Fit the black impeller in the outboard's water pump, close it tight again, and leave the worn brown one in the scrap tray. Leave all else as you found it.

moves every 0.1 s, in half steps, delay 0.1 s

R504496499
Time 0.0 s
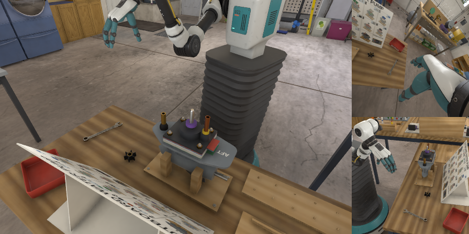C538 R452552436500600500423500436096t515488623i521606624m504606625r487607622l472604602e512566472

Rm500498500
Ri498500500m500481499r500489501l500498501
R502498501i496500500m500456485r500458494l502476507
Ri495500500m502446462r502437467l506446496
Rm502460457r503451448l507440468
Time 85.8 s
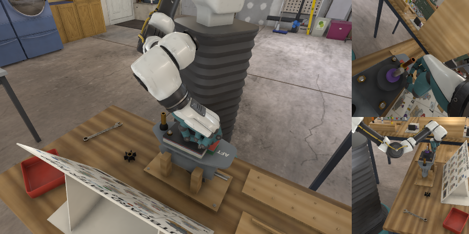C538 R515587338500600500598500482002t518535606i518558608m507545562r490543556l478542550e482548418

R502496501500502500500
R510492497499512502500t501504498
R520486490501526503500
R539486480501546504500
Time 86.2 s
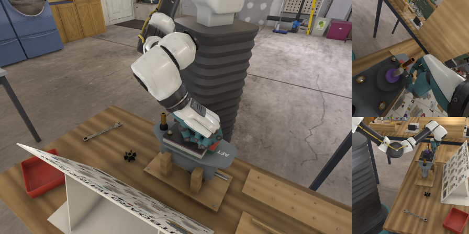C538 R515586338499600500598501479002t518535606i518558608m507545562r490543556l478542550e482548418

R554490472499564502500
R564498473497574501500
R563504484498576499500
R559512501498576499500
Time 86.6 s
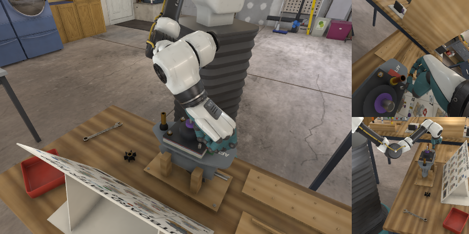C538 R525586333498600501581502441002t518535606i518558607m507545562r490543556l478542550e493555421

R551518518498578499500
R543522534497578501500
R536522544499578502500
R527522550500574500500
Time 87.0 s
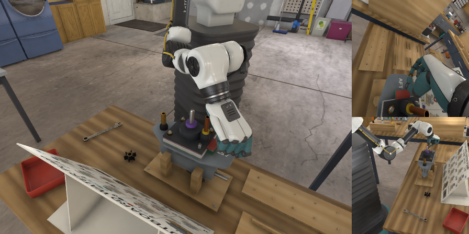C538 R534589336499600501542501409002t518535606i518558607m507545562r490543556l478542550e506564432

R520522547500570500500
R512518534497554501500
R505516521497536501500
R501518511497518501500
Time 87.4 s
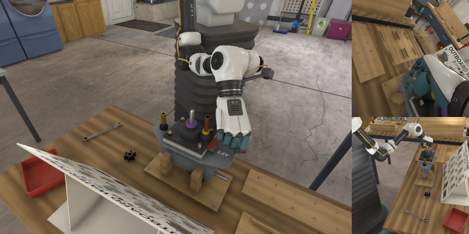C538 R538593343500600500502500400002t518535606i518558607m507545562r490543556l478542550e517569441

R500520506
R501514504
Rt500503499i501496499
Rt500501500i500499500
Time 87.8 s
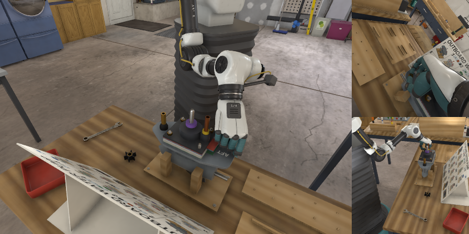C538 R538597344500600500497500400002t518535606i518558607m507545562r490543556l478542550e517569443

Rt500499500i500501500
Rt500497500i499503500
Rt500496499i499504499
Rt500496500
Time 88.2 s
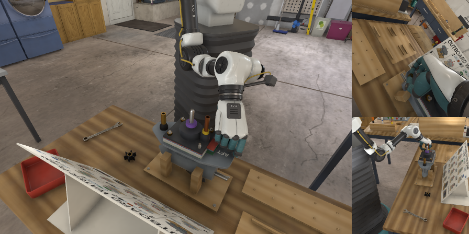C538 R538597344500600500497500400004t518533606i518560608m507545562r490543556l478542550e517569443

Rt500498500i500503500m500499503r500498502l500499502
Rm500498507r500499504l500499503
Rm500498507r500497505l501498506
Rt499500501m500500506r500499506l500499504
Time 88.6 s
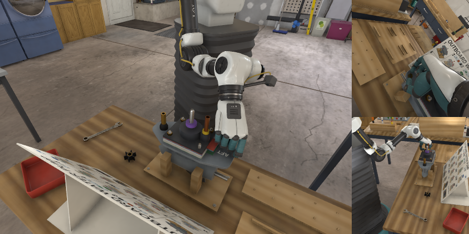C538 R538597344500600500497500400009t518530606i518564608m507543567r490541559l478541553e517569443

Rm500500505
Rr500501503l500500502
Rm500500502r500500502
Rr500500502
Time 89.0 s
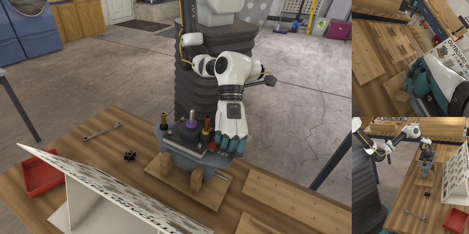C538 R538597344500600500497500400009t517530607i518564608m507543573r490541564l478540557e517569443

R501490503l500500502
R501478503499496502500
R498466506495484507500
R494464513489468513500l501499501
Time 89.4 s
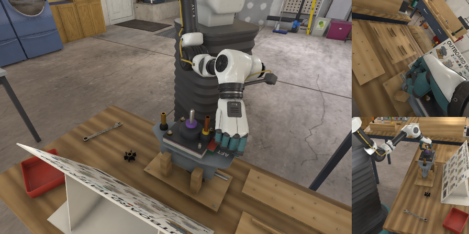C538 R538594344499600499500499400009t517530607i518564608m507543574r490540566l478540559e517569442

R486466523482454521500m500500501
R479466529478444528500
R474466531475438536500
R472468533473438541500
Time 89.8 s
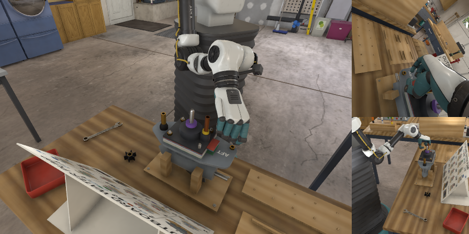C538 R534588348484597483535489407009t517530607i518564608m507543574r490540566l479539560e511572448

R471474530470440543500
R471482528471442547500
R469490521470444549500
R473498518473448548500
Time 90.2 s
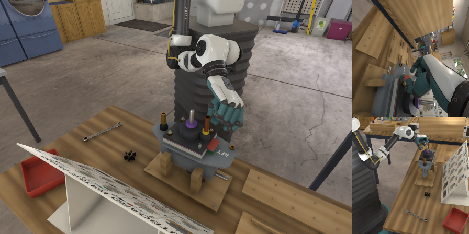C538 R527584351468584456570490429009t517530607i518564608m507543574r490540566l479539560e502574458

R476504513477458541500
R484510509483470530500
R494510504489482519500
hold
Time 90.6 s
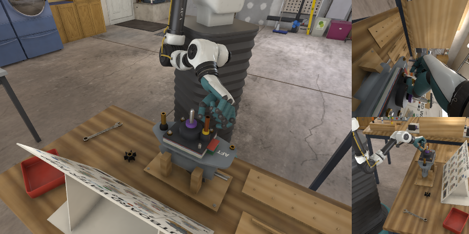C538 R523585353463570439585499447009t517530607i518564608m507543574r490540566l479539560e495574463

R502500501
R502498501
hold
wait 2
R502498501500498500500
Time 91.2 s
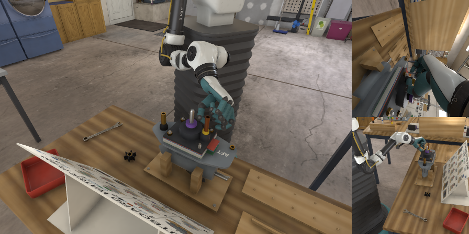C538 R523586353463569438585500448009t517530607i518564608m507543574r490540566l479539560e495574464

R503498499
hold
hold
hold
hold
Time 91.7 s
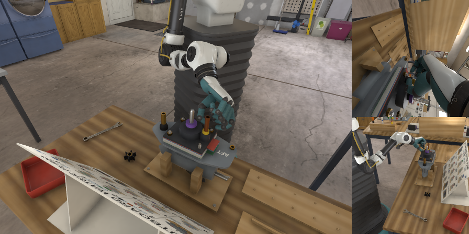C538 R523586352463569438586500449009t517530607i518564608m507543574r490540566l479539560e495574463

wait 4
R504502501500532500500
R504504501502562501500t500501500i500499500
R508508501502586501500
R509506499501594503500
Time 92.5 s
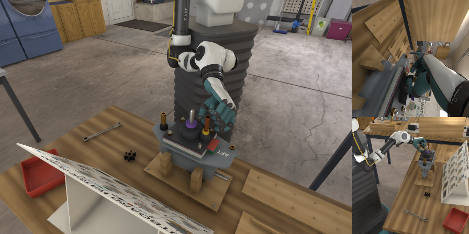C538 R523587353446570453566500425008t517530607i518564608m507543575r490540566l479539560e511575464

R507510498499600502500
R503508497499600502500
R501504498497588501500t500504500i500495500
R500498500497556501500
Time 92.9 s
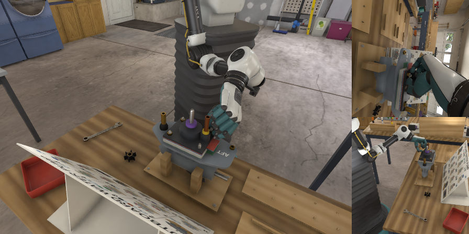C538 R523589354429570494509501400007t517531607i518562608m507543575r490540566l479539560e528571453

R501496503499524502500i500495500
Rt500502500i501495500
R501496504500482500500t500497500i501495500
R501500504500446500500t500499499i500498499
